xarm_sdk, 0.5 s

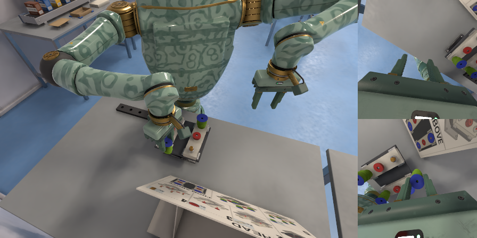R 470 -132 177, 1 0 -100, 74 -67 1, 31. L 399 199 228, 0 0 -100, -13 -99 0, 52. Base. Camera 788 -118 655, -65 6 -76, 12 99 -3
right.set_servo_cartesian([470.0, -131.7, 176.7, 179.3, -0.5, 48.1])
right.set_gripper_position(242)
left.set_servo_cartesian([398.9, 199.2, 228.2, 179.9, -0.3, -7.6])
left.set_gripper_position(402)
base.move(0.0, 0.0, 0.0)

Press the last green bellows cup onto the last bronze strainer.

right.set_servo_cartesian([468.1, -40.8, 182.4, 179.9, -0.2, 48.1])
right.set_gripper_position(224)
left.set_servo_cartesian([399.2, 199.5, 228.1, 179.9, -0.3, -7.6])
